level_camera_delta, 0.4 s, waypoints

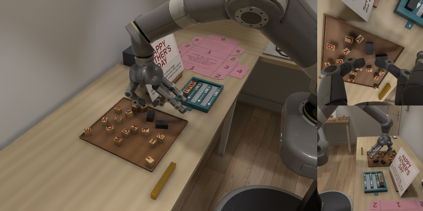R -32 617 769, 6 100 -1, 98 -6 -19, 24, tips 0 -25 158, 30 124 157, 0 22 161, -30 125 157. Camera 697, 0 63 78, 100 0 0

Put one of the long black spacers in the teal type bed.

R505552515499499500501t500500500i500501499m500500500r500500500
